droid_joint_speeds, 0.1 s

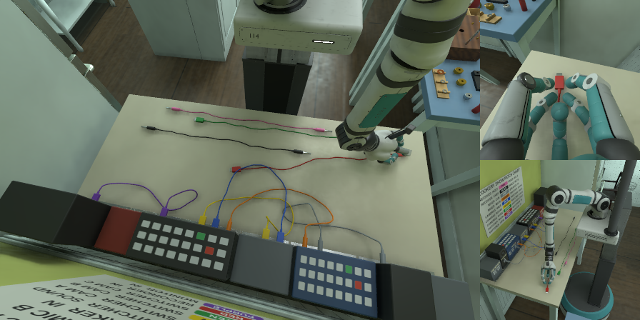R joints -44 67 113 -63 -55 144, 277 461 36, -23 78 -57, 70 -28 -66, 25, tips 0 -28 146, 27 -9 147, 7 10 146, 12 -17 93, -12 -4 147. Torso joints 856. Base. Camera 707 59 735, -39 -15 -91, -22 97 -7

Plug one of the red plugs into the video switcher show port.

[-0.11, 0.17, -0.18, 0.10, 0.00, 0.01, 0.84, 0.000, 0.000, 0.000, 0.000, 0.000, 0.000, 0.000, 0.000, 0.000, 0.000, 0.000, 0.000, 0.000, 0.000, 0.000, 0.001, 0.000, 0.000, 0.00]
